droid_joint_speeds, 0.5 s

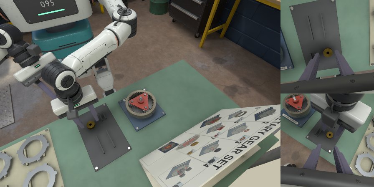R joints 60 30 -54 126 -125 100 44, 448 -56 119, 43 27 -86, 54 -84 0, 40. L joints 87 2 -87 61 -94 92 65, 531 -13 49, 0 0 -100, 10 -99 0, 49. Torso joints 359. Camera 863 72 591, -55 23 -81, 41 91 -2

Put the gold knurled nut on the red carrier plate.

[0.00, 0.00, 0.00, 0.00, 0.00, 0.00, 0.00, 0.68, -0.02, 0.00, -0.01, 0.00, -0.01, -0.02, 0.01, 0.62, 0.000]
